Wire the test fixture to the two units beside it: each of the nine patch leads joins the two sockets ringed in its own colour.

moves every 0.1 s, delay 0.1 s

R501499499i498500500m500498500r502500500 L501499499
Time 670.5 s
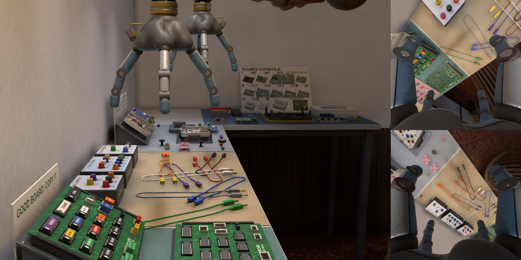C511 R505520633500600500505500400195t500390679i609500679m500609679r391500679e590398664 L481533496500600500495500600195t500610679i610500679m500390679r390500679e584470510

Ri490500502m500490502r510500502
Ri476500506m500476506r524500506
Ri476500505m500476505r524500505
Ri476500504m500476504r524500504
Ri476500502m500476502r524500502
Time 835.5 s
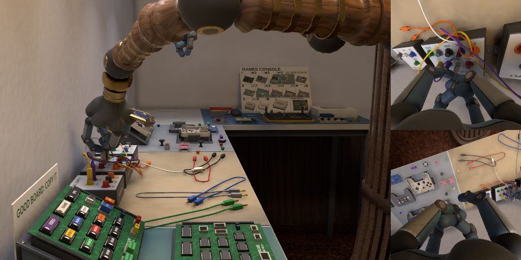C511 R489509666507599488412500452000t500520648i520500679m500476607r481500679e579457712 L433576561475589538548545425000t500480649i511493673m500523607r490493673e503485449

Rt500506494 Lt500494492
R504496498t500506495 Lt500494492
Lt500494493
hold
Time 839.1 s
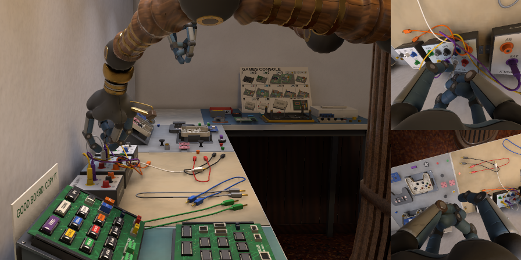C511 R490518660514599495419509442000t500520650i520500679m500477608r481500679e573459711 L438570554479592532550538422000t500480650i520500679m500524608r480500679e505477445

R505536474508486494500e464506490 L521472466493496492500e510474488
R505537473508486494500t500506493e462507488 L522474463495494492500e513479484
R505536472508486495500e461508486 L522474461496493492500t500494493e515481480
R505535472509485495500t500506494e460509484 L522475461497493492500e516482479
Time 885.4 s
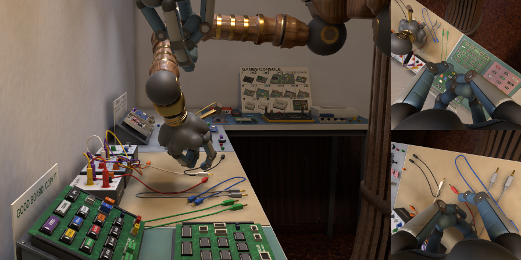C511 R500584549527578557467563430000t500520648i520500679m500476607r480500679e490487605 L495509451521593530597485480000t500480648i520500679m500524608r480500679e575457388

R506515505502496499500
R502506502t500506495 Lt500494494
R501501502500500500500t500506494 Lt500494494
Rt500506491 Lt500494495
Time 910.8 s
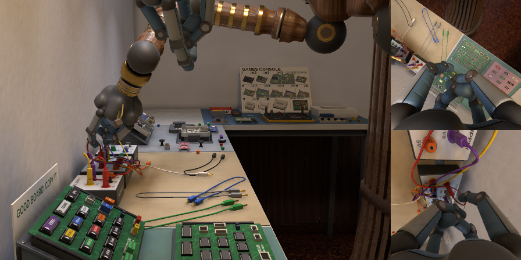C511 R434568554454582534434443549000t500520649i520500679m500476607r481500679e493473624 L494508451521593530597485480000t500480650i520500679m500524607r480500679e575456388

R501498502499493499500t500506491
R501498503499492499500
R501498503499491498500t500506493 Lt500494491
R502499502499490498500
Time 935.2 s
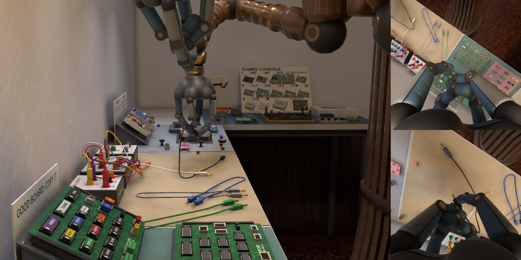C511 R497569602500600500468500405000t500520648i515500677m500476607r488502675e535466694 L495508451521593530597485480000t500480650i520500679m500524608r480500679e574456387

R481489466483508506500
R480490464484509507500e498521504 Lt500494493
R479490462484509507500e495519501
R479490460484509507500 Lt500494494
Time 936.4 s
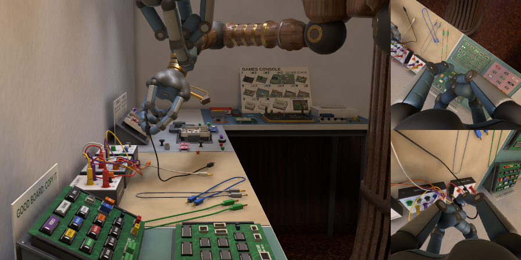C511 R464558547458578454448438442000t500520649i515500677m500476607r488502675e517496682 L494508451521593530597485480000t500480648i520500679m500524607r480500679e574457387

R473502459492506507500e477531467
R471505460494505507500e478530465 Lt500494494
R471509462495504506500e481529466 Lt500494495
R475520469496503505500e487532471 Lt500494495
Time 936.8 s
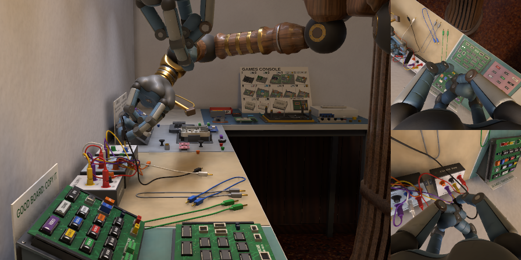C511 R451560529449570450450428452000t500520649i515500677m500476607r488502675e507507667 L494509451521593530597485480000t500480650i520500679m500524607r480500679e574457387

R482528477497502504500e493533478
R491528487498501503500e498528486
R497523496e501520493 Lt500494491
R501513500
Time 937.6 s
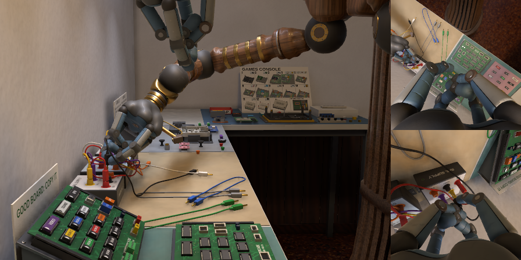C511 R445573522445566449452425455000t500520649i515500677m500475606r488502675e506519660 L495509451521593530597485480000t500480648i520500679m500524607r480500679e575457387

Lt500494494
Lt500494495
R502502502
R502505502501501499500
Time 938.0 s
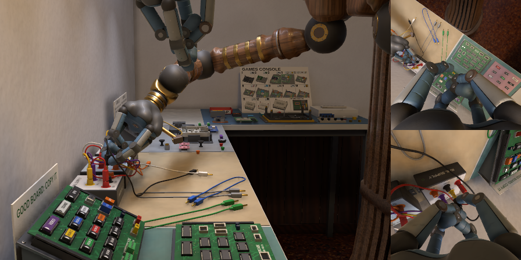C511 R445573523445566449452425455000t500520648i515500677m500476607r488502675e506520660 L495509451521593530597485480000t500480651i520500679m500524608r480500679e574457387

R502508501 Lt500494491
R501509500
R501507501 Lt500494491
R501503501
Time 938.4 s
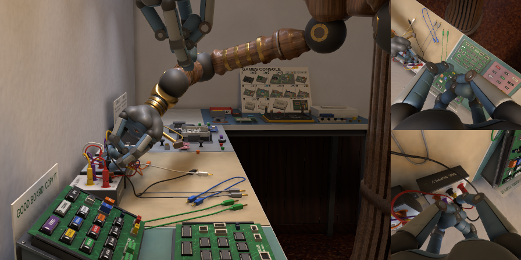C511 R445577523445567450451426455000t500520649i515500677m500476607r488502675e506522660 L494509451521593530597485480000t500480648i520500679m500524607r480500679e574457387

R501502501 Lt500494494
R501503501
Lt500494495
hold
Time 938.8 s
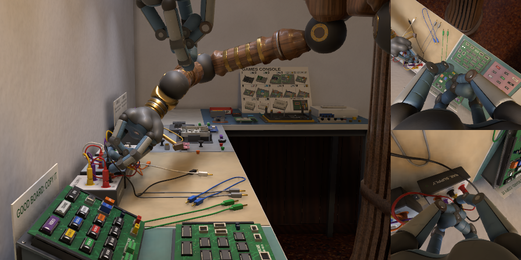C511 R445577523445567450451426455000t500520649i515501677m500476607r488503675e506523660 L495509451521593530597485480000t500480650i520500679m500524607r480500679e574457387

Lt500494494
hold
R501502500 Lt500494491
R501505500
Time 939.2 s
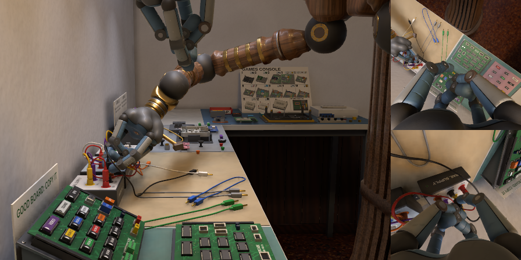C511 R445578523445567450451426455000t500520648i515501677m500476607r488503675e506523660 L495509451521593530597485480000t500480650i520500679m500524608r480500679e574457387

R501507501
R500508501 Lt500494493
R500509501
R500510501e500504497 Lt500494494
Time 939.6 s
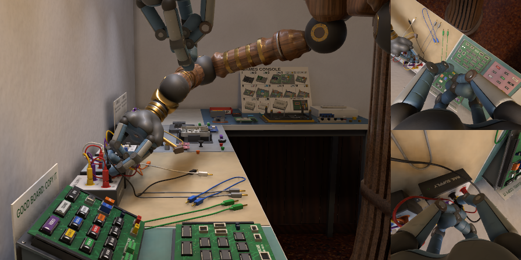C511 R445581523445567450451426455000t500520649i515502677m500475606r488503675e507525659 L495508451521593530597485480000t500480648i520500679m500524607r480500679e574457387

R500509501e499501498 Lt500494494
R500509501e499502497 Lt500494495
R500509501e500505497
hold
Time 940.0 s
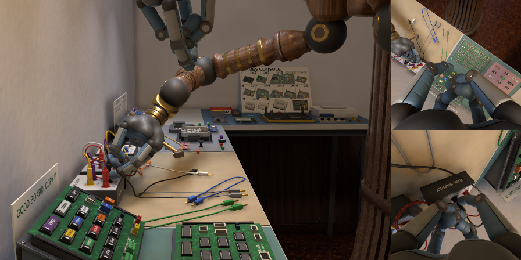C511 R445583523445567450451425455000t500520648i514505676m500476607r488505675e507526659 L495508451521593530597485480000t500480651i520500679m500524608r480500679e574457387

R500504500t500506491 Lt500494491
R500500500t500509486
R500498501t500511484 Lt500494491
Rt500508489
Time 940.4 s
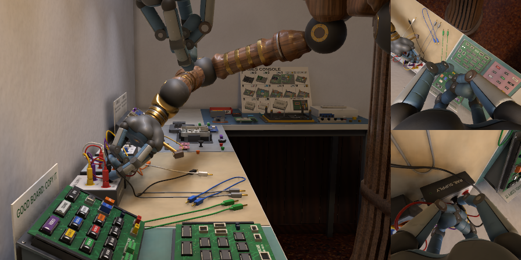C511 R445582523445567450451426455000t500521646i515503677m500476606r488503675e507526659 L494509451521593530597485480000t500480648i520500679m500524607r480500679e574457387

R501499501t500506494r511498494 Lt500494494
Rt500505496i488499493r511499494
Lt500494495
Rt500507489i510500501r490500501
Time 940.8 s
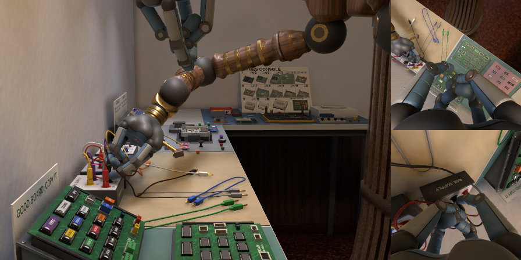C511 R445582523445567450451426455000t500520648i515503677m500476607r488503676e507526659 L495509451521593530597485480000t500480650i520500679m500524607r480500679e574457387

Rt500509486i510500500 Lt500494494
Rt500510484i510499500r490499500
Rt500508489r491499501 Lt500494491
Rt500506494i500498502r498498502
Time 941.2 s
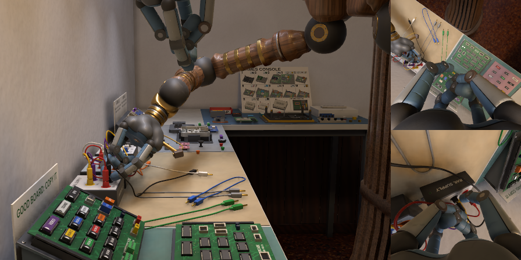C511 R445582523445567450451426455000t500521645i524502677m500476606r478502676e507526659 L494509451521593530597485480000t500480650i520500679m500524608r480500679e574457387

Rt500505496i497498502r501498503
Rt500505496i495499502r504499502 Lt500494493
Rt500508492
Rt500512482r502500500 Lt500494494
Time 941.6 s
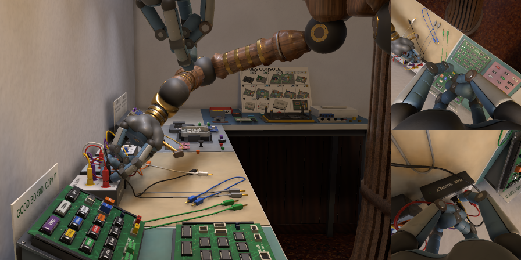C511 R445582523445567450451426455000t500520649i521500679m500475606r479501679e507525659 L495509451521593530597485480000t500480648i520500679m500524607r480500679e574457387

Rt500515477 Lt500494494
Rt500516476 Lt500494495
Rt500508488
Rt500505493m500498506
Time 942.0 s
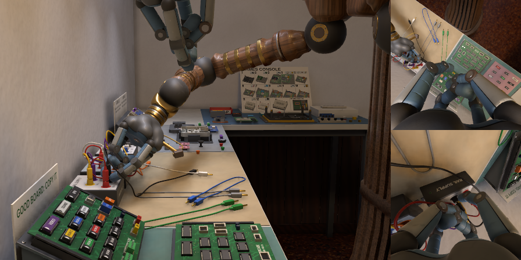C511 R445582523445567450451426455000t500522645i520501679m500477606r480500679e507526659 L494509451521593530597485480000t500480651i520500679m500524608r480500679e574457387

R500497501501500500500t500504495 Lt500494491
R500489500503500497500t500505495
R499482499505500494500t500505496m500498507 Lt500494491
R498482498509499490500
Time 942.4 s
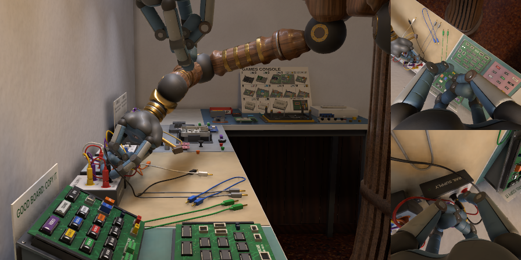C511 R445579522448572453447430452000t500521648i520501679m500476606r480500679e504519657 L494509451521593530597485480000t500480648i520500679m500524607r480500679e574457387

R498485497511499488500t500505495e479452473
R497487496511500487500t500506494i500499500 Lt500494494
R498490497511500488500t500506494m500499507 Lt500494495
R499493498509500490500t500506492 Lt500494495
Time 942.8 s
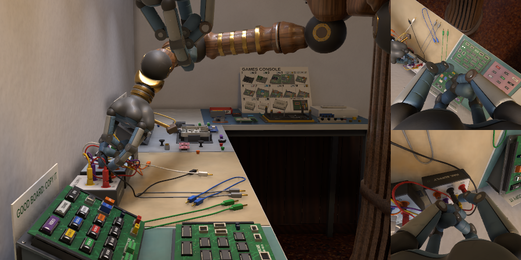C511 R444574521463586466437450441000t500520650i520500679m500476607r480500679e496501646 L494509451521593530597485480000t500480650i520500679m500524607r480500679e574457387

R499495498506500493500t500506491
R500497499503500496500
R501499501t500506493 Lt500494491
hold
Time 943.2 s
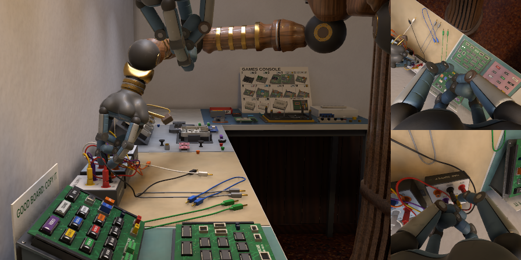C511 R444573521469591471433458439000t500520647i520500679m500476607r480500679e495498641 L494509451521593530597485480000t500480650i520500679m500524608r480500679e574456387

Rt500506494
Rt500505495 Lt500494493
Rt500505495i487500496r512500497
Rt500505495i480500488r520500488 Lt500494494
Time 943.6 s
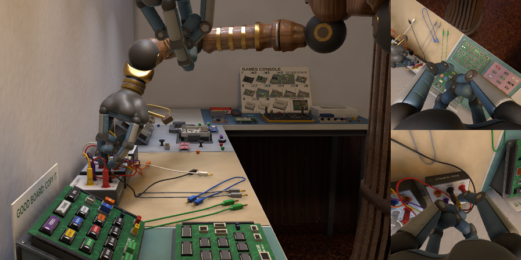C511 R444573521469591471433458439000t500520649i520500679m500475606r480500679e495498641 L495509451521593530597485480000t500480648i520500679m500524607r480500679e575457387

Ri480500488r520500488 Lt500494494
Rt500506492i481500487r519499487 Lt500494495
Ri481501487r519499487
Rr519498486
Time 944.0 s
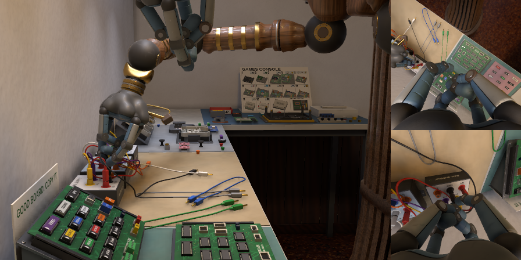C511 R444573521469591471433458439000t500520648i510500674m500476607r490501674e495499641 L494509451521593530597485480000t500480650i520500679m500524608r480500679e575457387

Ri482501487r518498487 Lt500494491
hold
Rt500506494 Lt500494491
Rt500505495
Lt500494494
hold
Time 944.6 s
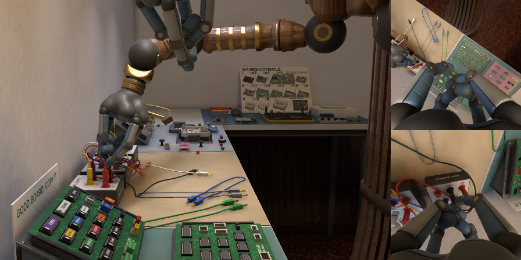C511 R444573521469591471433458439000t500520649i509499674m500476606r490500674e495499641 L494509451521593530597485480000t500480648i520500679m500524607r480500679e575457387

Lt500494495
R501501502
R502507502 Lt500494494
R502513502
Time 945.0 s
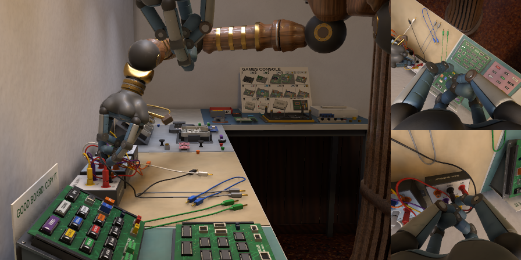C511 R444574521469590471434457439000t500520648i509501674m500476607r490502674e495499642 L495508451521593530597485480000t500480650i520500679m500524608r480500679e574456387

R502519503t500506493e500510498 Lt500494491
R502521503e500509498
R502525503t500505494
R501529502t500505495 Lt500494493
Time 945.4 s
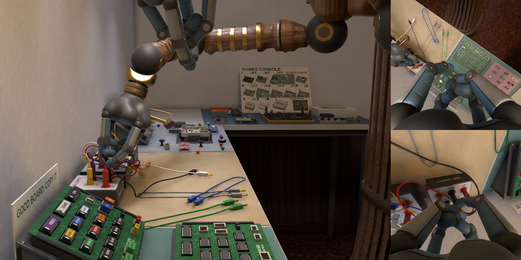C511 R445576522468590470434456439000t500521648i509507672m500476606r489508672e495500642 L495508451521593530597485480000t500480648i520500679m500524607r480500679e574457387

R501531501
R500532501t500505496 Lt500494494
R499532501 Lt500494494
R499528500502500497500 Lt500494495
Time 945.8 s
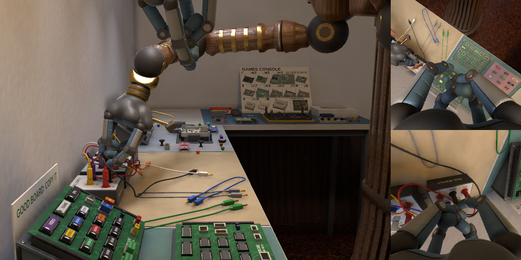C511 R445577522467589469435454439000t500521648i510510671m500476607r489511671e495502643 L495508451521593530597485480000t500480649i520500679m500524607r480500679e573457388

R498517499
R497507498
R497500498e497494492 Lt500494491
R498497499t500506492
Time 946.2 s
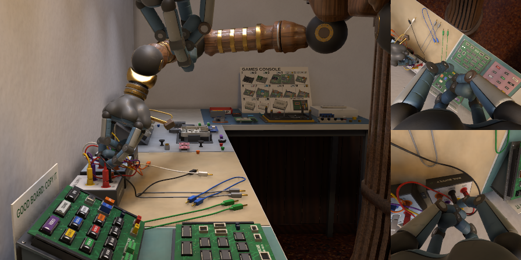C511 R444576521468590470434456439000t500520650i510504672m500476607r490505672e495500642 L494509451521593530597485480000t500480650i520500679m500524608r480500679e574457388

R500498500t500506493 Lt500494491
R501499501i482500488r518497488
Rt500505495r519498488 Lt500494494
Rr519498487
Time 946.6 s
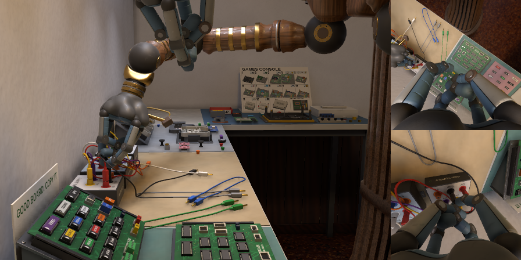C511 R444575521469590471434457438000t500520650i509501673m500476606r489502673e495499642 L495508451521593530597485480000t500480648i520500679m500524607r480500679e575457387

Ri481501487 Lt500494495
Rt500506492i510500501r490500501
Rt500506491 Lt500494494
Ri510499500r490499500
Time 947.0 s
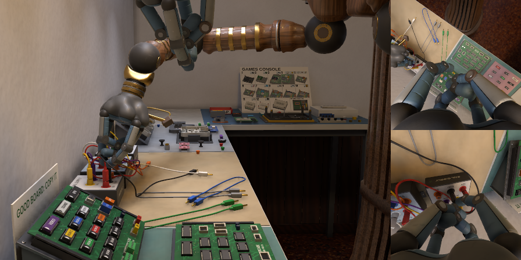C511 R444575521469591471434458438000t500520648i514502673m500476607r485502673e495499642 L494508451521593530597485480000t500480650i520500679m500524608r480500679e575457387

Ri511499502r489499502 Lt500494491
Rt500506494i505499504r495499504
Ri500499503r501499503
Rt500506495i496499502r505499502 Lt500494493
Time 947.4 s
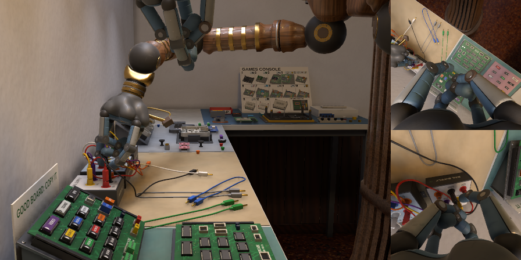C511 R444575521469591471434457438000t500520648i523501677m500476606r477501677e495499642 L495508451521593530597485480000t500480648i520500679m500524607r480500679e575457387

Rt500505495i497499502r503499502
Rt500505495r501499502 Lt500494494
Lt500494494
Lt500494495
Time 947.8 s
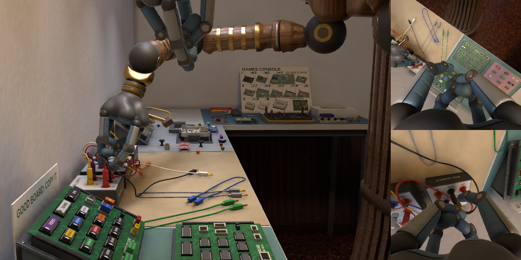C511 R444575521469591471434457438000t500520649i520500679m500476607r480500679e495499642 L495508451521593530597485480000t500480650i520500679m500524607r480500679e575457387

Rt500506492
Rt500506491
R503498502t500506492 Lt500494491
R509494508501500499500
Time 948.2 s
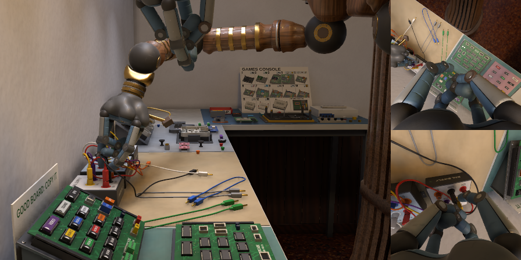C511 R444575521469591471434458438000t500520647i520500679m500476607r480500679e495499642 L494509451521593530597485480000t500480650i520500679m500524608r480500679e575457387

R515487514502500498500 Lt500494491
R520479519505500494500t500506494
R523476523509499490500t500505495
R524481524511498487500e499477496 Lt500494494
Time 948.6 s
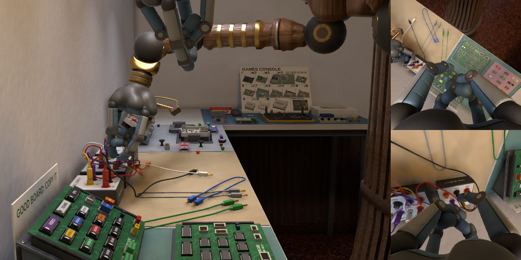C511 R451569528475594476431465436000t500520649i520500679m500476606r480500679e496495645 L495508451521593530597485480000t500480648i520500679m500524607r480500679e575457387

R525489524511497485500t500506495e499484496 Lt500494495
R526497525510495485500t500506494e499493496 Lt500494495
R526503526510494484500t500506492e499500497
R527509527510494484500t500506491e498505495
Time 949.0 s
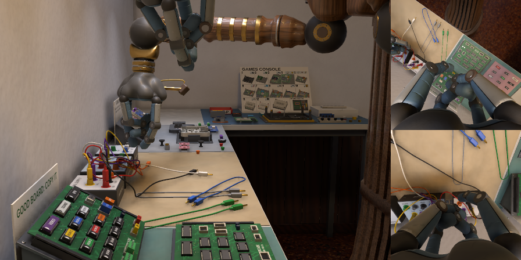C511 R464566540499600492431494427000t500520649i520500679m500476607r480500679e496488646 L494509451521593530597485480000t500480650i520500679m500524608r480500679e574457387

R527513527510494484500e498507495 Lt500494491
R527517527510495484500e498510495
R528521527511495485500e497513492
R528525527512495485500t500506494e496514490 Lt500494493
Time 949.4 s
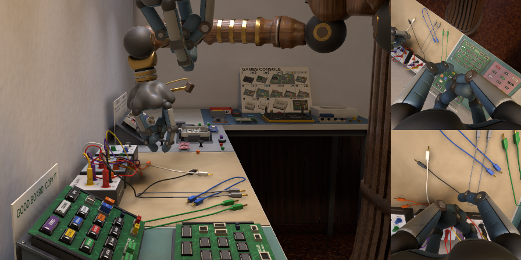C511 R477573552522597507439519423000t500520648i520500679m500476607r480500679e496491645 L494508451521593530597485480000t500480648i520500679m500524607r480500679e575456387

R528528526512496485500t500506495e496516488
R526531524511496487500e497521489 Lt500494494
R521531520509497489500t500506494e497521488 Lt500494494
R515529514507498493500 Lt500494495
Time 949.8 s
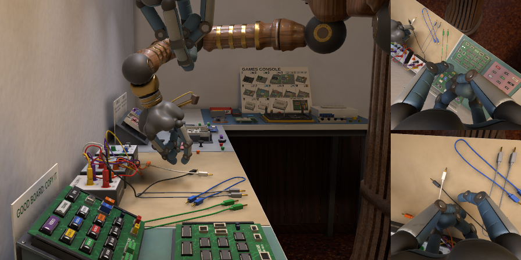C511 R488586563540589523450542425000t500520650i520500679m500476607r480500679e495499642 L494508451521593530597485480000t500480650i520500679m500524607r480500679e575456387

R509524508504499496500t500506491
R504516504
R501511502 Lt500494491
R501506501
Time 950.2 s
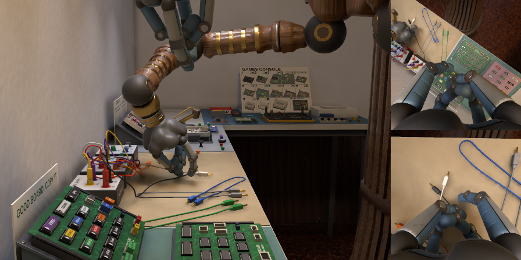C511 R491593565543586527452547426000t500520648i520500679m500476607r480500679e495503641 L494509451521593530597485480000t500480650i520500679m500524608r480500679e575457387

R500503498 Lt500494491
R497502490t500506494
R494501482t500506495 Lt500494494
R492500478t500505495e494501475
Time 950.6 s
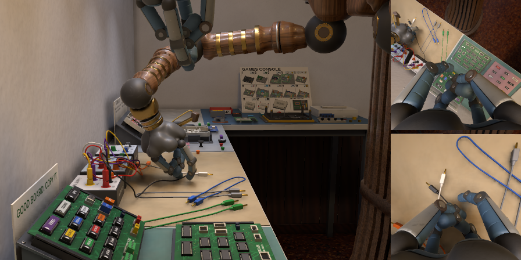C511 R489595561543586527452547426000t500520649i520500679m500476606r480496679e494505636 L495508451521593530597485480000t500480648i520500679m500524607r480500679e574457387

R491500476e494499473 Lt500494495
R491499475
R491499476t500506492 Lt500494494
R491499478t500506491
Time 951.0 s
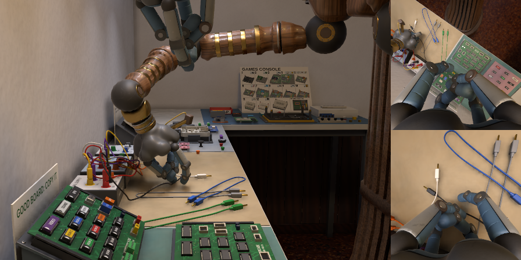C511 R484595550543586527452548426000t500520649i520500679m500476607r480496679e491506625 L494509451521593530597485480000t500480650i520500679m500524608r480500679e574457387

R493498483500499501500t500506492 Lt500494491
R498492494502498501500
R501488504503496502500r500502500
R503489510506494503500t500506494 Lt500494493
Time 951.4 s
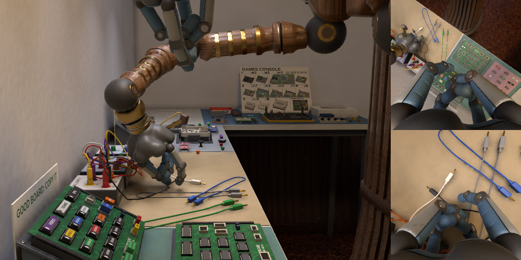C511 R482592546541586531454549426000t500520648i520500679m500476607r480500679e491504619 L494509451521593530597485480000t500480648i520500679m500524607r480500679e574457387

R504492513508493504500t500506495e498484488
R504496512509493504500e498477484 Lt500494494
R503497511509493503500t500505495e498478480 Lt500494494
R503499510507494502500t500506494e499488485 Lt500494495
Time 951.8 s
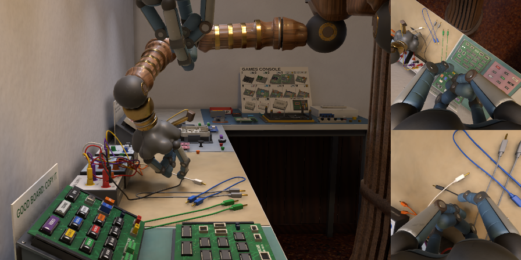C511 R483590552532583546459556428000t500520650i520500679m500476607r480500679e490495614 L495509451521593530597485480000t500480650i520500679m500524607r480500679e575457387

R502499508505496502500t500506491
R502500505503498501500
Lt500494491
R501499501500499500500
